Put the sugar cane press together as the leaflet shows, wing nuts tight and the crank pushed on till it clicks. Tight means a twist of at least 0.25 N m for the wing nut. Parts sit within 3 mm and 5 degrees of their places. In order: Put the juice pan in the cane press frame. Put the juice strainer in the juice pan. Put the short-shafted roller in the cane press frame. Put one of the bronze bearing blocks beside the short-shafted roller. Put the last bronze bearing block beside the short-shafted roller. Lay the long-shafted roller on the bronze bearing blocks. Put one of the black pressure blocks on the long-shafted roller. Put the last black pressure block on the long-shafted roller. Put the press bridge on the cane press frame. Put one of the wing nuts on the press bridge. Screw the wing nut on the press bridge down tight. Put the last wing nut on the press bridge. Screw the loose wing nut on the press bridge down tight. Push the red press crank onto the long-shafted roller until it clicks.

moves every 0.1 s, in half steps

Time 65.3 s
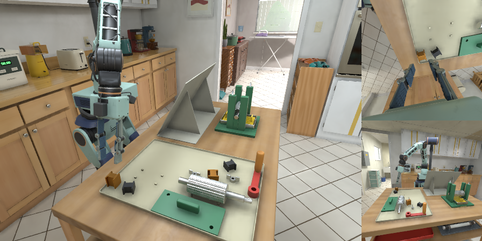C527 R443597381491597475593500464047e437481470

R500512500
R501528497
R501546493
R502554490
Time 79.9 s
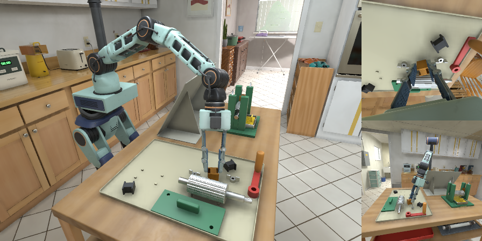C527 R524613385497594466600500491033e472515470

R502498525
R501502517500500500500
R500506506500500500515
R501504502
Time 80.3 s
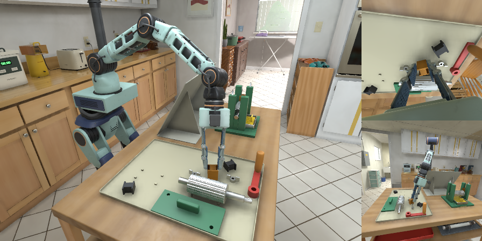C527 R524613389497594466600500491033e472513472

hold
hold
hold
hold
R501488502
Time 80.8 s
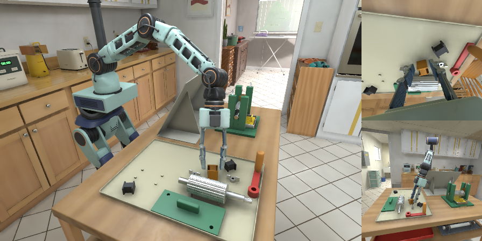C527 R524614389497594466600500491049e472513473

R501474502500498500500
R502460504503492501500
R500456504505482502500
R498464501508468503500
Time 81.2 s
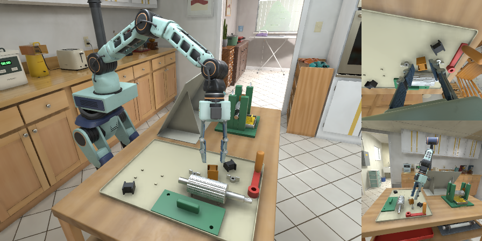C527 R525607390498594467600501496049e470508473

R497478499509454507500
R498486496511446506500
R498488496510446504500
R496486495508446503500
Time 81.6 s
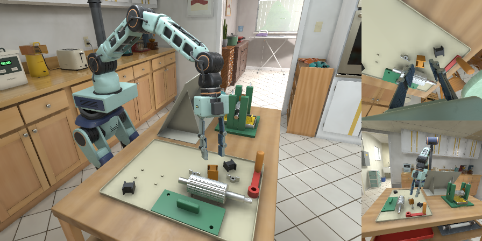C527 R524602389506597475593504536049e463505467

R498486494508446503500
R497490493507446501500
R496492491506444500500
R494490492506444500500
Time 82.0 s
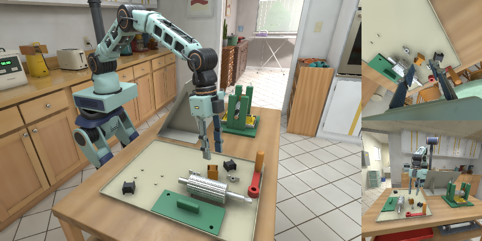C527 R523599388513598483570503571049e456504460

R496490491506446498500
R495492489503444497500
R495494489502444495500
R495494489500450494500
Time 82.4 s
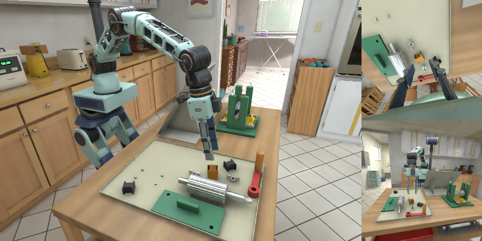C527 R522597386521598492535500594049e450506453

R495496489500456494500
R496500491500468496500
R496506491500478496500
R500506494
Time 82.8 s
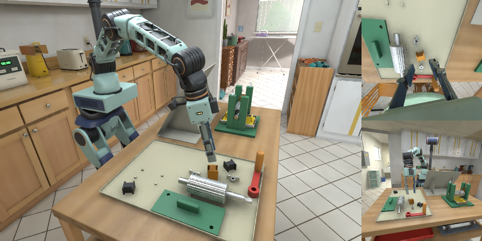C527 R521597383526597498510500599049e446509448

R499504498500496500500
R500504500
hold
hold
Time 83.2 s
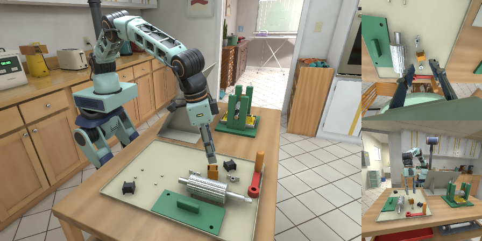C527 R521598383526597498508500600049e446509447

hold
R502512499
R504528500
R505546502500502500500
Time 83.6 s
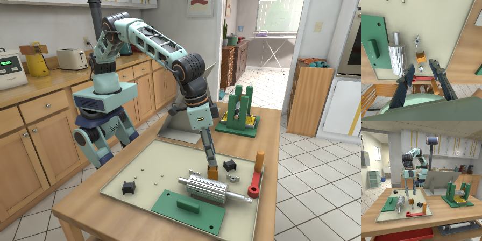C527 R522602383526597498508500600049e446511447

R505554502499504498500
R504550500
R504536500
R503526501
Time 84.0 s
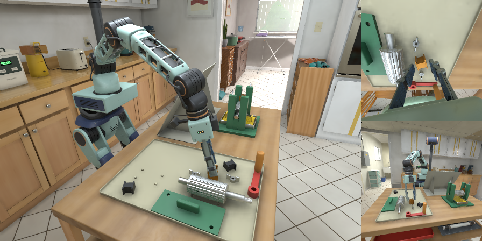C527 R523611383526596498510500599049e448515446

R503522501
R500512500
hold
R500500500
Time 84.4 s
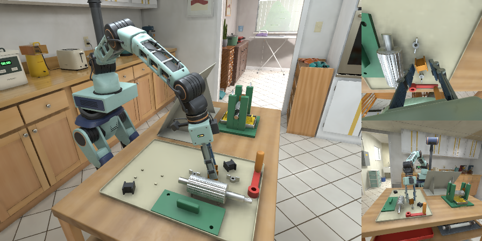C527 R523614383526596497510500599049e448516445

R502500499500500500475
hold
R500500500
hold
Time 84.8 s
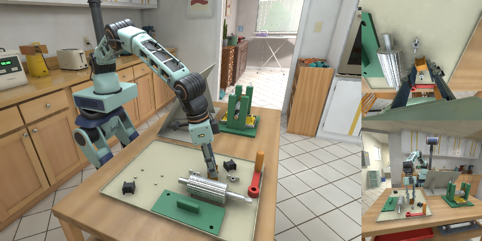C527 R523614383526596497510500599033e448516445

hold
hold
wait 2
R500488500
R500474500
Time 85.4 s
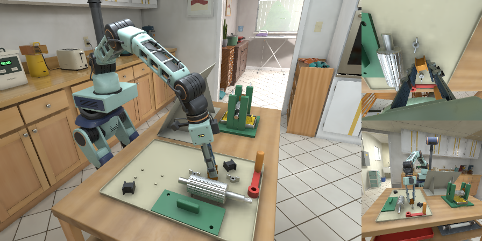C527 R523614383526597498510500599032e448516445

R502456499
R504444505
R512432523500502500500
R521422545500504500500
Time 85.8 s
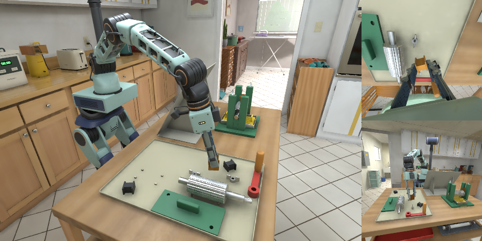C527 R524602385526596497511500599032e447510448

R532420565500508500500
R537424578501510502500
R541432587501512502500
R543436591500514500500
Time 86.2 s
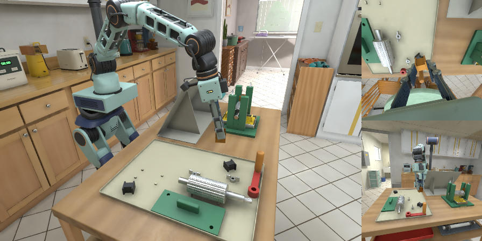C527 R531588399526597496517500599032e449497460

R543440592500514500500
R546440593500512500500
R547446595501512502500
R545450596503514501500
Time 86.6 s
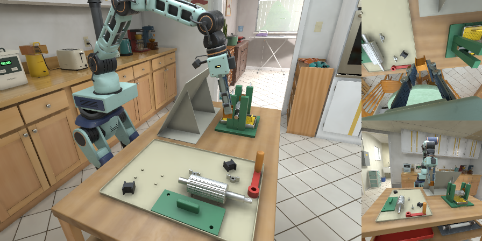C527 R541575419525597493527500596032e452488473

R548452599500514500500
R548454599499514498500
R549460601499512498500
R548466599500512500500
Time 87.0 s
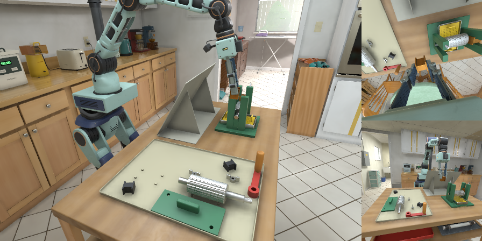C527 R551565441524597490537500593032e456485485

R546482593500510500500
R539500581
R525516554502502499500
R513522525
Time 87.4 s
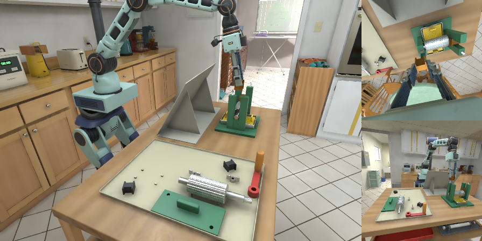C527 R561564461523597489542500591032e461486493

R503520507
R501512502
hold
hold
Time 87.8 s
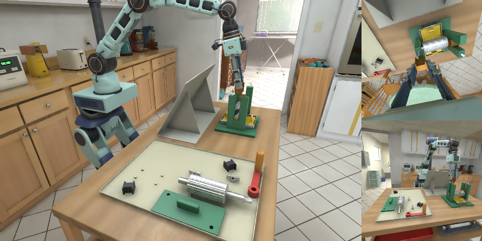C527 R562567462523597490543499591032e461487493

hold
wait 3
R498500501
R499504498499500498500
R499506498
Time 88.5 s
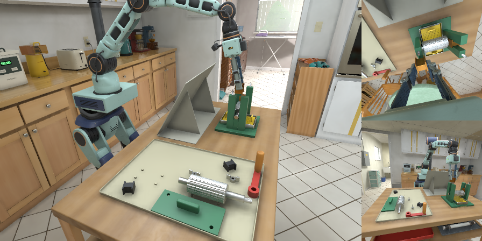C527 R562568462524596489542499591032e461487493

R499506498
R500506500
R500508500
R500508500
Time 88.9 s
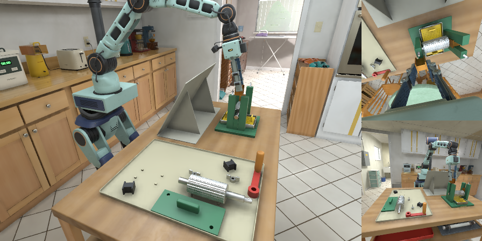C527 R562569462524596489542499591032e461487493

R498508501
R498508501
R500506500
R500504500
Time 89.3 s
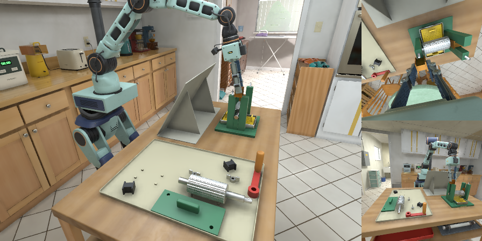C527 R562571462524596489542499591032e462487493

hold
hold
hold
R500506500
R500518500
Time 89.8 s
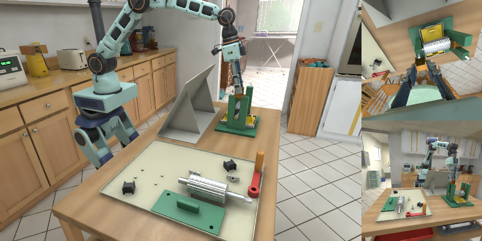C527 R562572462524596489542499591032e462487493

R500538500
R498552501
R500558500
R498558501
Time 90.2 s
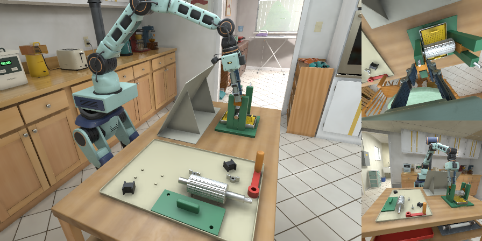C527 R562581462524596489543499591032e464490492

R500548500
R500534500
R498522501
R498514501500500500510
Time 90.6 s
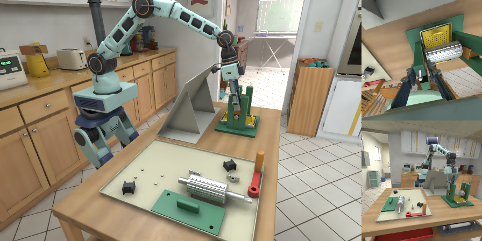C527 R562591462524596489543499591032e466492492

R499508503500500500509
R501502502
hold
hold
hold
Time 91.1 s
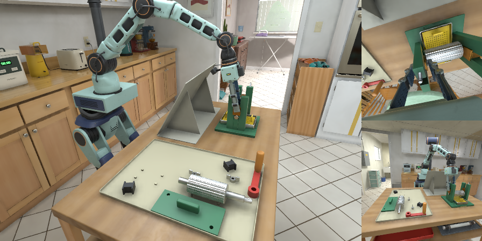C527 R562592462524596489543499591042e466492492

R498488501
R498472501
R496444502
R493422499
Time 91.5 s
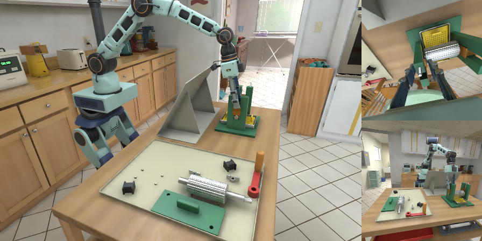C527 R561586462524596489543499591042e464490492

R485408489
R477408471500500500530
R465440437499500503500
R455476408495500504500
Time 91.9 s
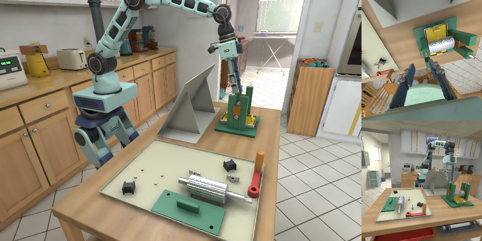C527 R556568455524596489542500591050e458484491

R451504395493500505500
R450514391493500505500
R450520393494502507500
R453524394492502508500
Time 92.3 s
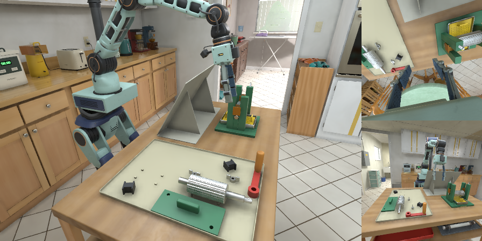C527 R545570432520597484543506590072e455485483

R453528394490500507500
R453530394492500506500
R454532396492500506500
R454536396492500506500
